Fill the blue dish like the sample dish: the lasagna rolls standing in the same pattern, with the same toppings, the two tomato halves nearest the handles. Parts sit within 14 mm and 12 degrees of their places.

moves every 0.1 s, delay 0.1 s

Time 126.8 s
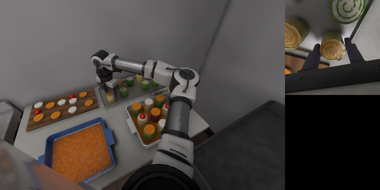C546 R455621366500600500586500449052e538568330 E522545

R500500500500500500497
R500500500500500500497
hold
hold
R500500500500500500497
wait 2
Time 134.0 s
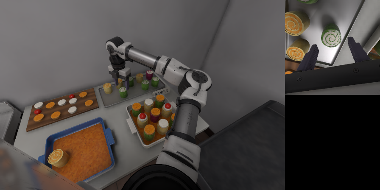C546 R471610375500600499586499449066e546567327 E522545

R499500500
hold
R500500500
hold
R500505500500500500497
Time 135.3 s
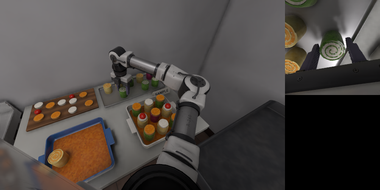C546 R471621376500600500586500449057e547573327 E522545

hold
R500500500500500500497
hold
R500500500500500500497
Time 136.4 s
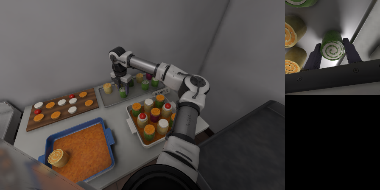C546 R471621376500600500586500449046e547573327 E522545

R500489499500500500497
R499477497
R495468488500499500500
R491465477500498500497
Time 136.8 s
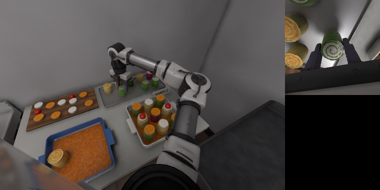C546 R471615375500600500586500449045e547570327 E522545

R486469466500497500500e503473493
R483478457500497500500e502473493
R482487452500497500500
R481493451500498500497
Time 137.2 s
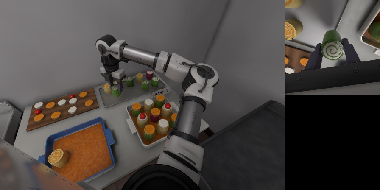C546 R464603359500600500588500453043e547561325 E522545

R480497451499498500500
R480499450499497500500
R480499450500497500500
R480499450500497500500
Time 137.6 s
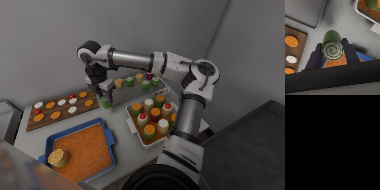C546 R456602337500600500590500457042e546557324 E522545

R480500450499497500497
R481500451499498500500e480499508
R480500450499498501500e476500509
R480500450499497501500e472494507
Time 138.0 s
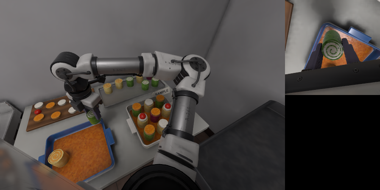C546 R448602316500600500592500460041e539554326 E522545

R480499451500497500500e468489506
R481499451500497500500
R480500451499497500500
R481501450499497500500e457493504
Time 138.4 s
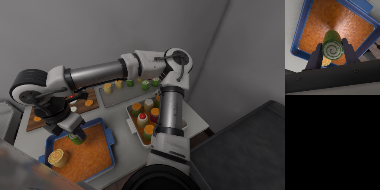C546 R440602294500600500593500464041e525550329 E522545

R480501451e452498503
R481502452500498500500e446508504
R484504459500498500500e453508502
R488506469499498500500
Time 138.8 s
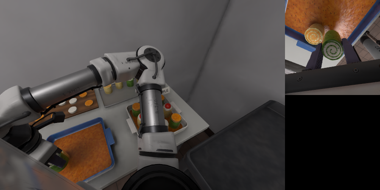C546 R432603273500600501595500467041e505549330 E522545

R494505484
R498501495
hold
hold
R500509500
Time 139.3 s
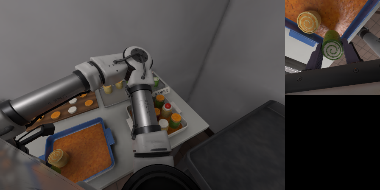C546 R429605267500600500595500468041e495549330 E522545

R500518500
R500522500
R500522500
R500519499
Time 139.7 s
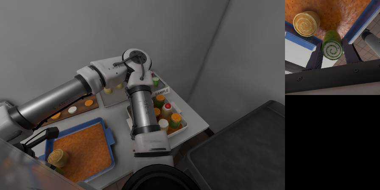C546 R429611267500600500595500468041e495552330 E522545

R500515500
R500510500
R500507500
hold
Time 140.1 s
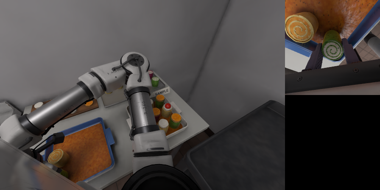C546 R429617267500600500595500468041e494554331 E522545

hold
hold
R500500500500500500525
hold
hold
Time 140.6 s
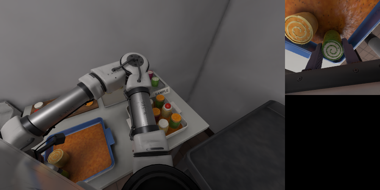C546 R429619267500600500595500468041e493555331 E522545

hold
hold
hold
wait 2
R500487500
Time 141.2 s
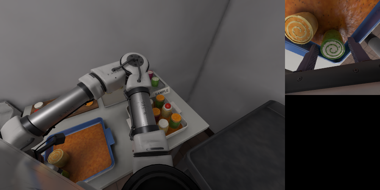C546 R429619267500600500595500468066e493555331 E522545

R501474502
R505470515
R511474529
R516484542
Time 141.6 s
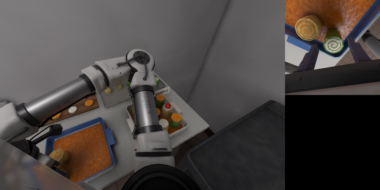C546 R430609272500600500595500468066e497552331 E522545

R518493548
R519498551
R519500551
R519501551501500500500
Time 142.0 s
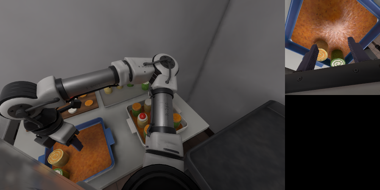C546 R438605292500600499595500468066e517556332 E522545

R519501551
R519500551
R519500551
R519501551e527497490
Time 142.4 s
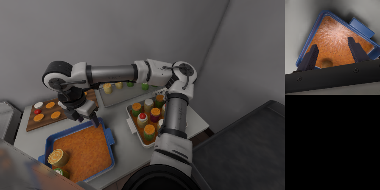C546 R445605312500600500595500469066e533562331 E522545

R519501551e525492489
R519499551e518501493
R519500550e513507496
R519501551
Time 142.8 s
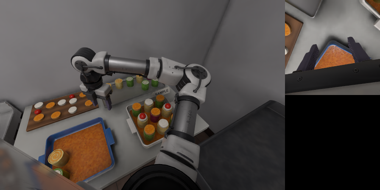C546 R455606337500600499595500469066e543562327 E522545

R519500551
R519500551
R519501551
R519501551
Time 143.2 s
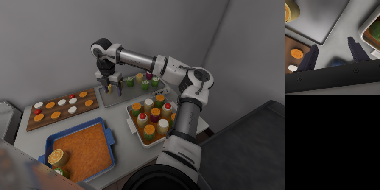C546 R463606359500600499595500468066e546565326 E522545

R519501551
R518501551
R518502551
R519504551
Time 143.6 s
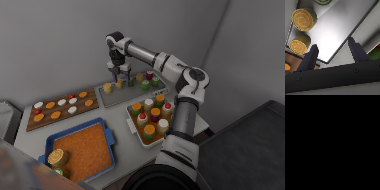C546 R471606381500600499595500468066e544566327 E522545

R518506549
R514509541
R509511530
R505508516
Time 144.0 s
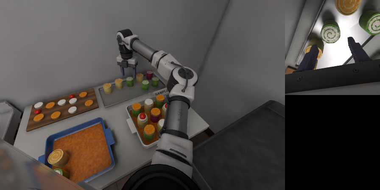C546 R479609400500600499595500468066e536567331 E522545

hold
R499500500
hold
hold
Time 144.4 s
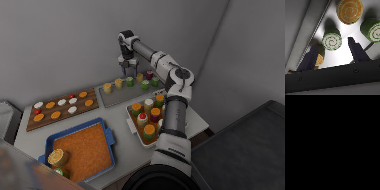C546 R479610402500600500595500468066e534568332 E522545

hold
hold
R499500500
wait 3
R499509499500500500497
R499518499
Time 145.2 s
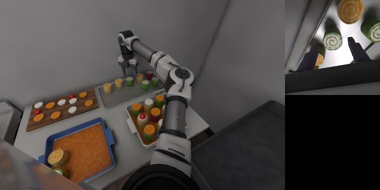C546 R479610402500600500595500468066e534568332 E522545

R499521499
R500519499500500500497
R500515499
R499510499500500500497
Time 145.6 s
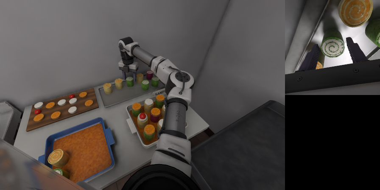C546 R479619402500600500595500468060e535572332 E522545

R499505500
R500502500500500500497
R500500500
R500500500500500500497
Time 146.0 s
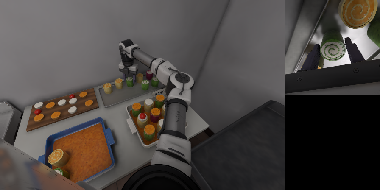C546 R479621402500600500595500468054e536573332 E522545

hold
R500499500500500500497
hold
R500499500500500500497
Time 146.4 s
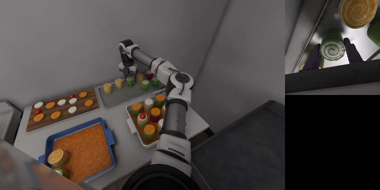C546 R479621402500600500595500468049e536573332 E522545

hold
R500500500
R500500500500500500497
hold
hold
R500500500500500500497
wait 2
R500490500
R499478500500500500497
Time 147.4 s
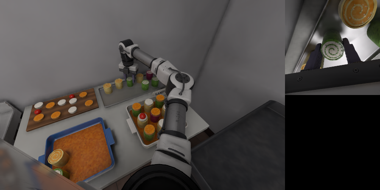C546 R479621402500600500595500468045e536573332 E522545

R496465495
R492460487
R484467475
R477479464500500500497
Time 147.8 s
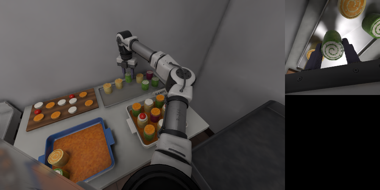C546 R477608399500600500595500469043e535566331 E522545

R474489458e508489495
R473495456e507486494
R472499455e504489496
R471500455e501494498
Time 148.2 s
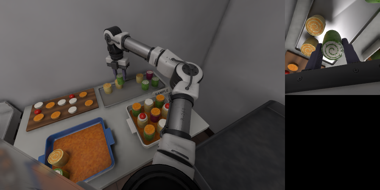C546 R466602382500600501595500469042e538561329 E522545

R471500455e497496500
R472500456e494496501
R471500456499500500497e491495502
R471500455
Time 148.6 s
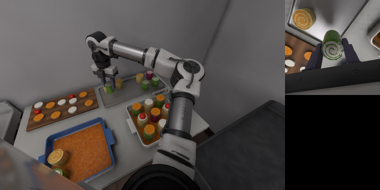C546 R454602363500600501595500468042e537558328 E522545

R472499456
R472499456
R472499456
R472500456
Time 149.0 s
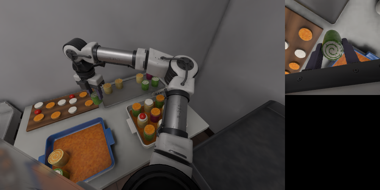C546 R442602344501600500595499468041e531556330 E522545

R472500456e475499505
R472500456e472502506
R472500456
R472500456
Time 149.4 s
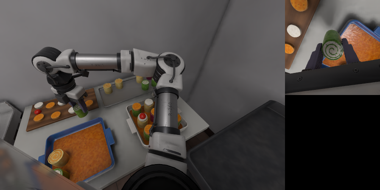C546 R432602327501600500595499468041e520554332 E522545

R472501456
R473502458
R477504464
R482506472
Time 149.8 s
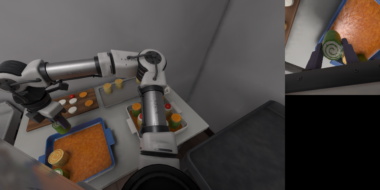C546 R418603306501600500595499468041e505552331 E522545

R491505485
hold
R500499500
hold
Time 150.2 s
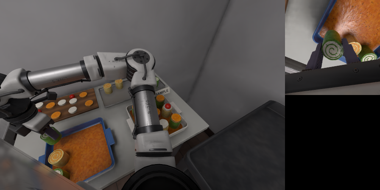C546 R414605298501600500595499468041e498551331 E522545

R500501500
R500509500
R500517500
R500522500
